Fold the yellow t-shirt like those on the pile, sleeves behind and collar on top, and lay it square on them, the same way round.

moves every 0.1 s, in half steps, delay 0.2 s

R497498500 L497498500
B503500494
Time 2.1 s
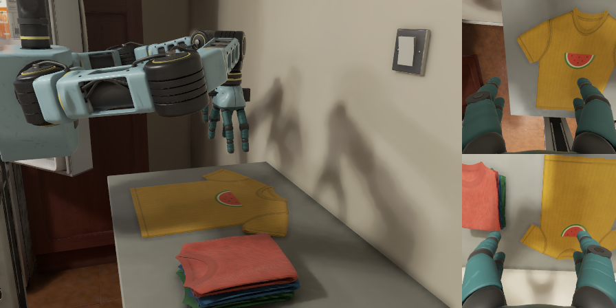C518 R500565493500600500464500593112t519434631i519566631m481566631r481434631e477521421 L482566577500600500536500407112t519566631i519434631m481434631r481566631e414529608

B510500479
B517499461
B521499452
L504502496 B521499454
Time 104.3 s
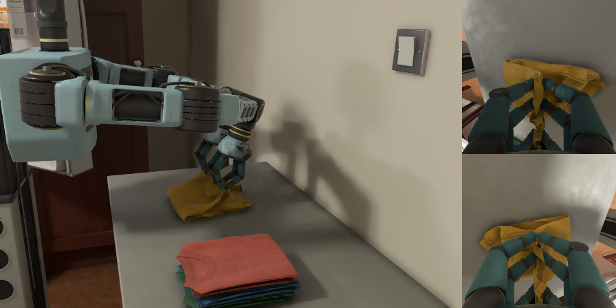C518 R496604518467594490413466465000t519490628i519506628m481508629r481492628e482539456 L486604546469594485588535534001t519510628i519493628m481490629r481507628e442546600

R512524505497498506500 L513524506499500504500
R512522505 L512522505497500506500
R510520504499500504500 L510520504
R510518504 L510518504499500504500
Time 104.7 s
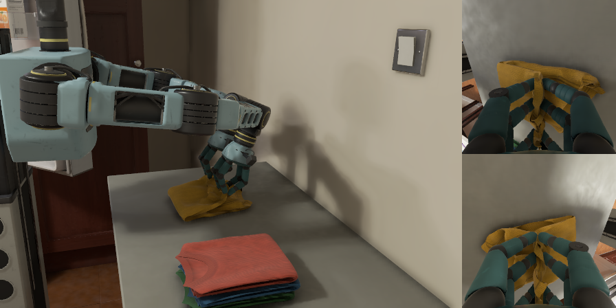C518 R498607519464593488414462466000t519490628i519506628m481508629r481492628e481541460 L488608547466593484587537533001t519510628i519493628m481490629r481507628e443547598

R509516502499500504500 L510516504
R504512501 L506512503
L501506501500500500500
Rm500473483
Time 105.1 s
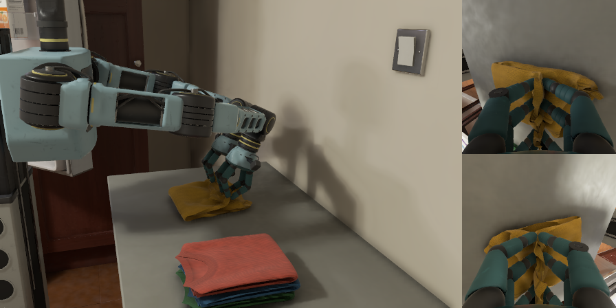C518 R501611520461591488415459466000t519490628i519506628m481508629r481492628e479544466 L490611548463591483585540533001t519510628i519493628m481490629r481507628e445549595

L499498499
hold
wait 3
R499498499
L500498500
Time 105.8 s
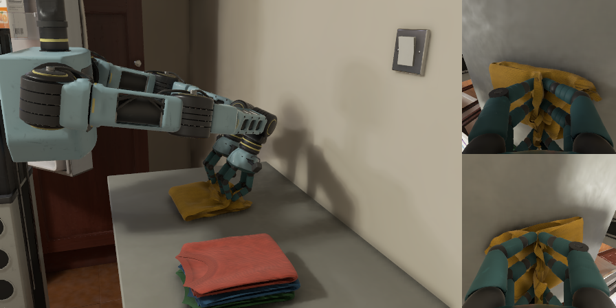C518 R501612521461591487415459466000t519490628i519506628m481508629r481492628e478544466 L490612548463592483586540533001t519510628i519493628m481490629r481507628e445549595

R501496499500500497500t500516493i500477487m500475485r500524486 Lt500485493i500524485m500526484r500476485
R501496499t500513494i500481489m500479488r500521489 L503496500t500486494i500522487m500524486r500477487
R503496500t500512495i500483490m500480489r500519490 L503496500t500487494i500521488m500523487r500478488
R503496500501500499500t500508497i500488494m500486493r500513494 L503496500501500499500t500491497i500515493m500517492r500485493
Rt500499500i500501500m500499499r500500499 L503496500t500501501i500501500m500503499r500499500
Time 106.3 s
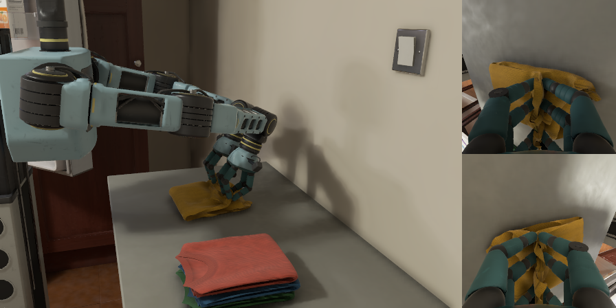C518 R501611521462592487415460466000t519490629i519507628m481508629r481492629e478544467 L491612548463591483586540533001t519510628i519492628m481490629r481507628e445549595

R501496499501500499500t500493502i500510503m500508502r500492502 L503496500501500496500t500507503i500491503m500494502r500509503
R501496499t500489502i500514503m500512502r500488502 L503496500t500511503i500487503m500489502r500514503
R503496500501500499500t500489502i500515503m500514502r500486503 L503496500t500511502i500486502m500488502r500515502
R501496501500500497500i500509501m500509501r500491501 L501496501t500507501i500491501m500492501r500509501
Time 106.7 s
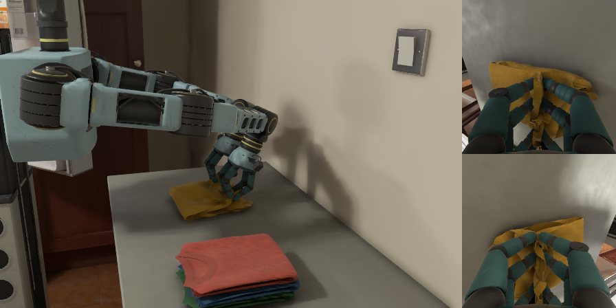C518 R502611521462592488415461466003t519489629i519508629m481510629r481490629e478544467 L492611549464592483586539533005t519512630i519491629m481489630r481509629e445549595

R501496501501500496500t500496500i500506500m500506500 L501496501501500499500t500504500i500495500m500495500r500505500
R503496500t500497500i500504500r500497500 L503496500t500503500i500497500m500497500r500503500
R506496500501500496500m500502500 L504496501501500496500r500502500
R507498501503500494500t500498500i500503500m500502500r500497500 L509498502503500494500t500502500i500497500m500497500r500502500
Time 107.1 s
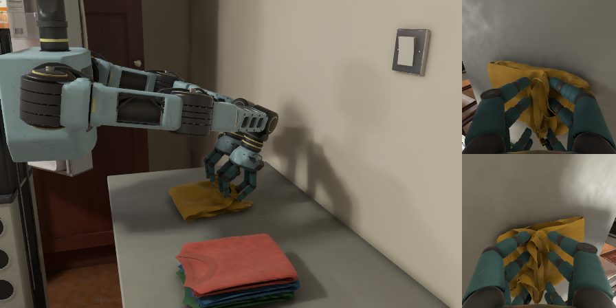C518 R503611522464592488414462465028t519478631i519522631m481522631r481478631e478543467 L493611549465592484586538533029t519523632i519478632m481478631r481522631e445548595

R509498502504500493500 L510498504502500491500m500498500
R510498504505500491500t500497500i500503500m500503500r500497500 L512498505504500490500t500502500i500497500m500497500r500503500
R511498502505500488500i500502500 L513498504505500488500
R513496504505500488500t500497500i500503500m500503500r500497500 L513498504505500488500t500503500i500497500m500497500r500503500
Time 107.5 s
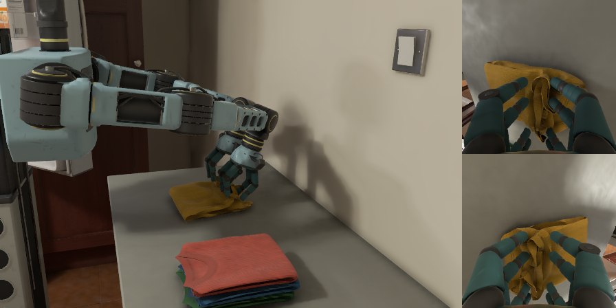C518 R504611522466593489413465465033t519476631i519525631m481524631r481475631e478543467 L494611550468593484587535533033t519525632i519475632m481475631r481524631e445548595

R513496504505502488500 L513496504505500488500
R510496504505502488500t500497500i500503500m500504500r500497500 L512496505505500488500t500503500i500497500m500497500r500503500
R509496502506500487500m500503500 L510496504506500487500
R507496501506500487500t500497500i500503500m500503500r500497500 L509496502505500486500t500503500i500497500m500497500r500503500
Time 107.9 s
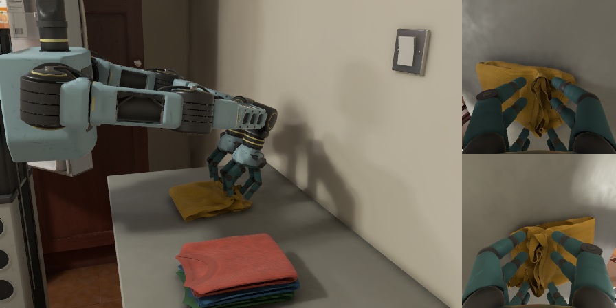C518 R507610523472596492411471464039t519472631i519528631m481527631r481473631e479542466 L497611550474596487589529534039t519527632i519473632m481473631r481527631e445547596

R506494500506500487500m500502500 L506494503505500486500
R503492500505500486500 L503492500506500487500r500502500
R503484500505500488500 L501484501505498488500
R500476500504500490500 L500476500504498490500
